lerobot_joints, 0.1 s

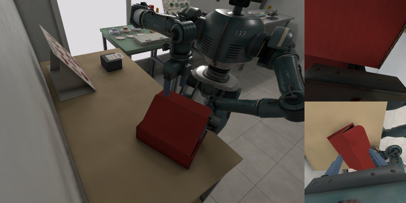R joints 104 21 -90 88 104 -94 -11, 468 -46 243, -1 3 -100, -98 20 2, 81. L joints 79 23 -125 114 -15 -104 128, 504 107 105, 99 12 -8, -13 99 -10, 2. Torso joints 392. Base. Camera 958 153 620, -65 -39 -66, -57 82 8
{"right_j1.pos": 104.1, "right_j2.pos": 20.9, "right_j3.pos": -90.4, "right_j4.pos": 87.6, "right_j5.pos": 104.5, "right_j6.pos": -93.6, "right_j7.pos": -11.1, "right_grip.pos": 73, "left_j1.pos": 78.5, "left_j2.pos": 23.2, "left_j3.pos": -124.8, "left_j4.pos": 113.6, "left_j5.pos": -15.4, "left_j6.pos": -103.6, "left_j7.pos": 127.7, "left_grip.pos": 2, "t1.pos": 392.1, "forward.pos": 0.0, "left.pos": 0.0, "turn_left.pos": 0.0}

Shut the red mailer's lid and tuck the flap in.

{"right_j1.pos": 101.3, "right_j2.pos": 11.7, "right_j3.pos": -90.5, "right_j4.pos": 77.5, "right_j5.pos": 105.9, "right_j6.pos": -96.5, "right_j7.pos": -24.7, "right_grip.pos": 73, "left_j1.pos": 78.5, "left_j2.pos": 23.2, "left_j3.pos": -123.9, "left_j4.pos": 113.5, "left_j5.pos": -12.6, "left_j6.pos": -102.8, "left_j7.pos": 126.6, "left_grip.pos": 0, "t1.pos": 391.0, "forward.pos": 0.0, "left.pos": 0.0, "turn_left.pos": 0.0}
